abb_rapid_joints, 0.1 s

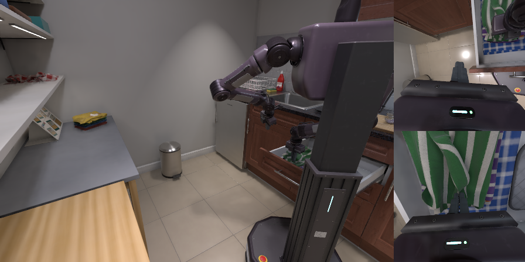R joints -1 -5 -32 63 22 -62 67, 365 -48 669, 5 -7 -100, -82 -58 0, 2. L joints 20 54 -62 116 -30 -49 34, 410 137 874, 44 -17 -88, -85 -40 -35, 0. Torso joints 848. Base. Camera -819 448 1356, 91 13 -39, 13 -99 -2
T_ROB_R: MoveAbsJ [-1.0,-5.2,-31.9,62.6,22.3,-62.4,66.7], vmax, fine, tool0;
T_ROB_R: g_MoveTo 1.9;
T_ROB_L: MoveAbsJ [20.2,53.9,-61.6,115.7,-30.1,-49.4,34.0], vmax, fine, tool0;
T_ROB_L: g_MoveTo 0.0;
Set_torso [848.1];
Set_base [0.0,0.0,0.0];

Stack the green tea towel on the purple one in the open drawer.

T_ROB_R: MoveAbsJ [-1.2,-4.9,-32.6,64.5,23.2,-64.1,66.3], vmax, fine, tool0;
T_ROB_R: g_MoveTo 0.0;
T_ROB_L: g_MoveTo 0.1;
Set_base [0.1,0.0,0.0];
